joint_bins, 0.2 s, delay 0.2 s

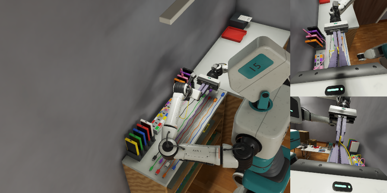R joints 55 63 -72 102 -10 53 -103, 428 -88 183, 1 100 0, 100 -1 0, 6. L joints 87 25 -70 101 -80 70 -14, 428 -80 214, 0 -64 -77, -100 0 0, 6. Torso joints 352. Base. Camera -139 1036 1544, 44 -53 -72, -83 -55 -11

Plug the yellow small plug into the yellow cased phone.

128 128 128 128 128 128 128 38 128 128 128 128 128 128 128 0 128 128 128 128
